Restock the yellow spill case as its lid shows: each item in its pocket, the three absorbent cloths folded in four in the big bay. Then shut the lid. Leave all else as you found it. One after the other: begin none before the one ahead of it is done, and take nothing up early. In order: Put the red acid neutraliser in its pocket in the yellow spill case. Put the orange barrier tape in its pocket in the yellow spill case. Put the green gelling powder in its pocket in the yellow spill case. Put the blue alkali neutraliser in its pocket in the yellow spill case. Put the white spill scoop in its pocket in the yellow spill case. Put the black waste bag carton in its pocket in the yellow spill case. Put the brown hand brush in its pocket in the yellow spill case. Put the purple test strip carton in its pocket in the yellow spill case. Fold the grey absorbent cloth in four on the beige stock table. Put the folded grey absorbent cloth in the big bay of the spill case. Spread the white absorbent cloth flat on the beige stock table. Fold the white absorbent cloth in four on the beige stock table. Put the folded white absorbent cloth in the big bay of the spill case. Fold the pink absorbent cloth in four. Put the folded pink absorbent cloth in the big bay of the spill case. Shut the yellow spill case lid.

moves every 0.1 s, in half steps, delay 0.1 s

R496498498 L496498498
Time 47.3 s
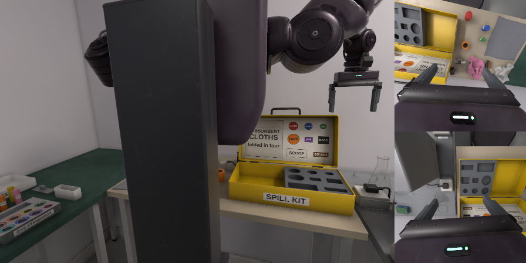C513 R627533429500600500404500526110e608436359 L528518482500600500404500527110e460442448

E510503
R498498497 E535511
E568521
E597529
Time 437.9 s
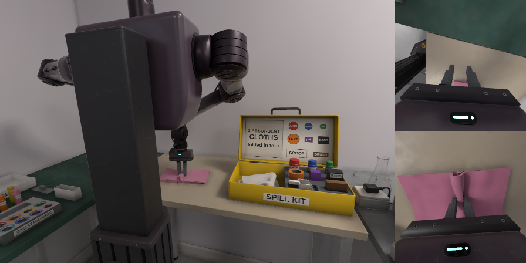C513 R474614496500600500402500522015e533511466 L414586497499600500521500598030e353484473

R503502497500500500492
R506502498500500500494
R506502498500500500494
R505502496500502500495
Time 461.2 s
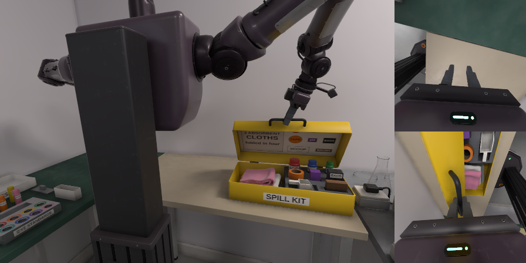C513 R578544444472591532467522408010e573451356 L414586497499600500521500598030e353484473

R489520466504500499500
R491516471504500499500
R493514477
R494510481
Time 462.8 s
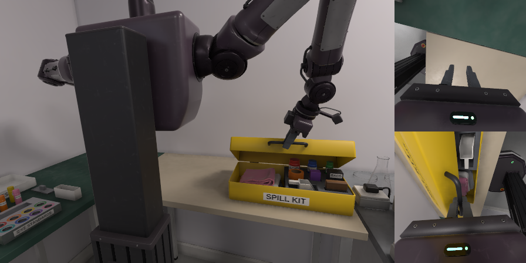C513 R572561426475588540467532411010e562448347 L414586497499600500521500598030e353484473

R493532472504500500500
R494534474504502500500
R494534474504502499500
R495536476
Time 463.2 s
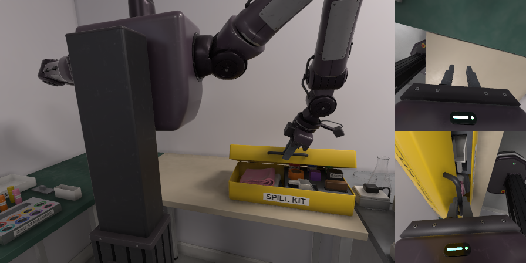C513 R570569422476587544468535412010e563450347 L414586497499600500521500598030e353484473

R495536476502500499500
R496536478504500499500
R496538480504502500500
R497536482504502500500
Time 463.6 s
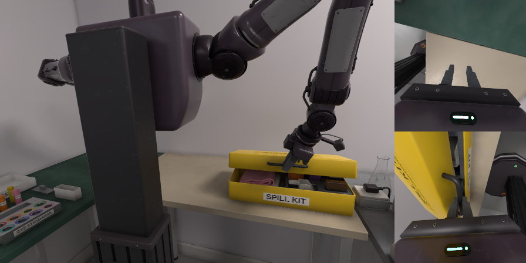C513 R569578418477586546469538413010e566453347 L414586497499600500521500598030e353484473

R498530484
R499524486500500500500
R499518487502500499500
R500510489
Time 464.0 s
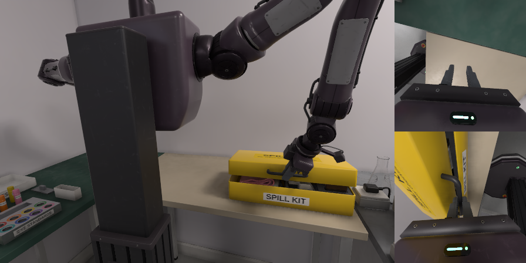C513 R568584416478585548469541414010e570457349 L414586497499600500521500598030e353484473

hold
R502498493498502501500
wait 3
R501502491
R501504491e500506496
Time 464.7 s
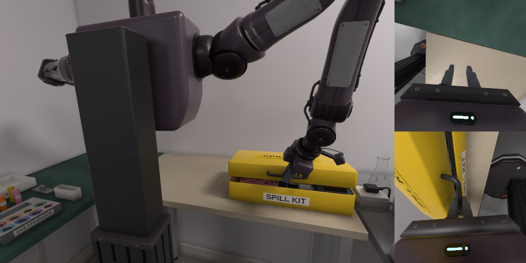C513 R568585416478585549469541414010e571458349 L414586497499600500521500598030e353484473

R501504491
R501506491
R500508489
R501506491501502502500
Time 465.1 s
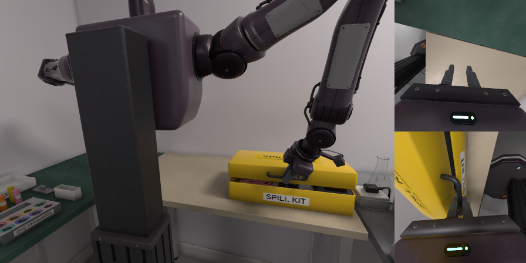C513 R568586416478585549469542414010e572459348 L414586497499600500521500598030e353484473

R500506489
R502506488
R502508488
R502508488
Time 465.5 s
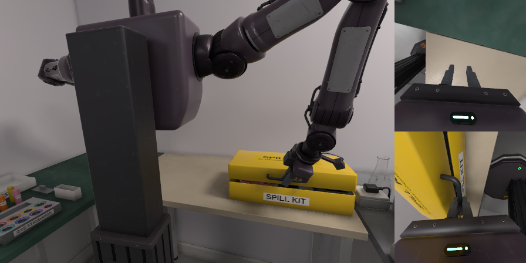C513 R568588415478584550469542415010e573461349 L414586497499600500521500598030e353484473

R502508488500502500500
R502506488
R502506488
R502508488
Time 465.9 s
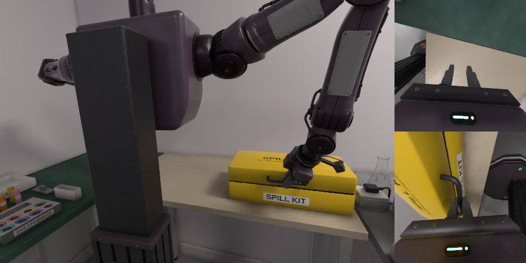C513 R568590415479584550469543415010e574462349 L414586497499600500521500598030e353484473

R502508488
R500508489500502500500
R500508489
R499500496498500501500
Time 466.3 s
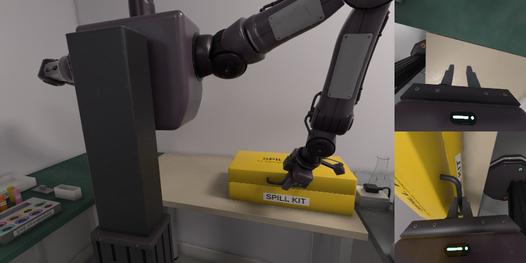C513 R567592415479583551469544416010e575463350 L414586497499600500521500598030e353484473

hold
hold
hold
hold
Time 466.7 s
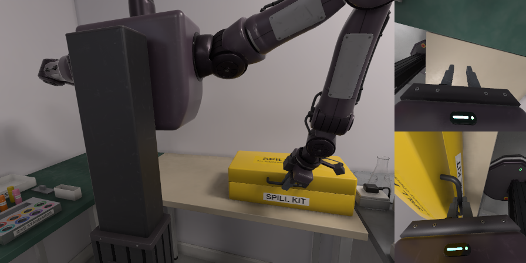C513 R567592415479584550469543415010e575463350 L414586497499600500521500598030e353484473

hold
R500500496500500500515
hold
hold
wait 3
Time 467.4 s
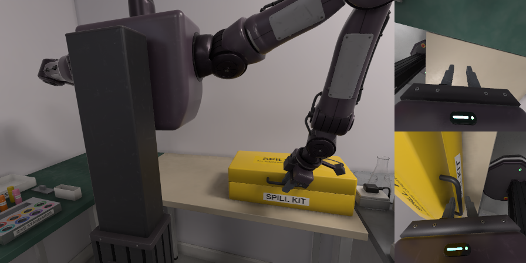C513 R568592414479584550469543415025e575463350 L414586497499600500521500598030e353484473

R498498501
hold
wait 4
R498500501
hold
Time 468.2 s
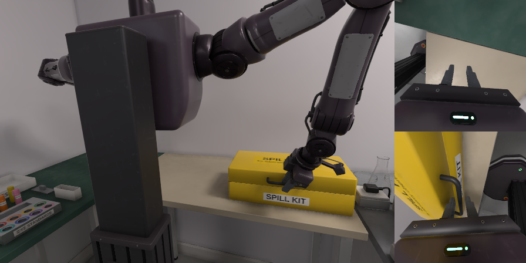C513 R568592415479584550469543415025e575463350 L414586497499600500521500598030e353484473

hold
hold
R500492496
R501486491
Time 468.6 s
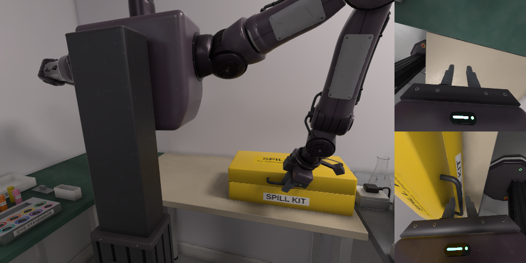C513 R567592415479584550469543415025e575463350 L414586497499600500521500598030e353484473

R502484488
R504482488
R506478487
R503480486
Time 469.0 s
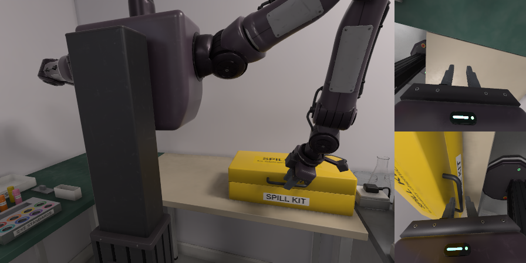C513 R569588413479584550469543415025e572460349 L414586497499600500521500598030e353484473

R502484488
R502488493
hold
hold
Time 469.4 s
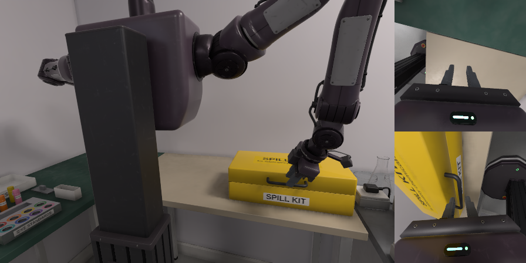C513 R569585411479584550469543415025e569456348 L414586497499600500521500598030e353484473

hold
R502486493500500500540
R505470485500500500540
R512460482496502501540
R519454484493500503540
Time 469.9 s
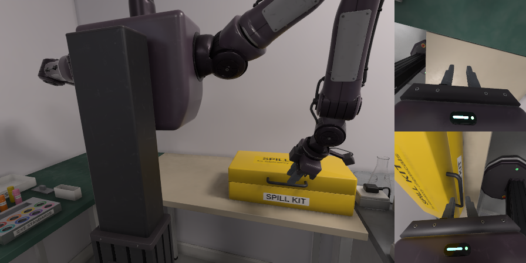C513 R570582410479584550469543415025e567453347 L414586497499600500521500598030e353484473

R528456489487500505540
R535460495481500507537
R539462495480500508500
R536462494482500509500e501486513
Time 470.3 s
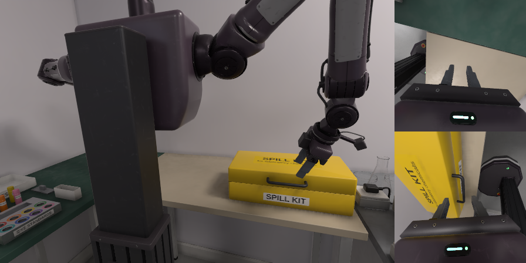C513 R576572407476588542468533411062e563446349 L414586497499600500521500598030e353484473

R528470493487500505500
R517478495491500504500
R509488496
hold
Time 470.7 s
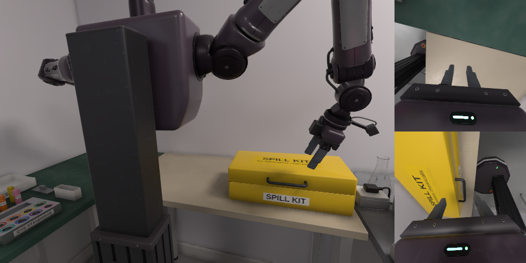C513 R583565407472590532466522408070e563443352 L414585497499600500521500598030e353484473

R499500498500500500500
hold
hold
hold
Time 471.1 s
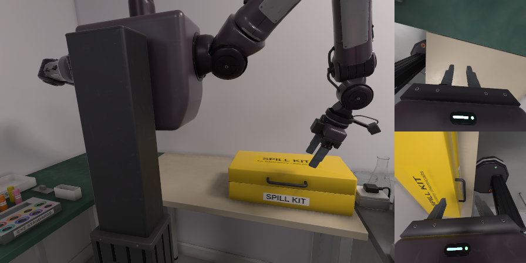C513 R583565406471591531466521408070e563443352 L414585497499600500521500598030e353484473

hold
hold
hold
hold
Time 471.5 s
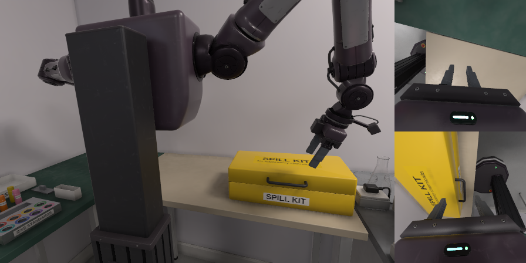C513 R583565406471591531466521408070e563443352 L414586497499600500521500598030e353484473

done
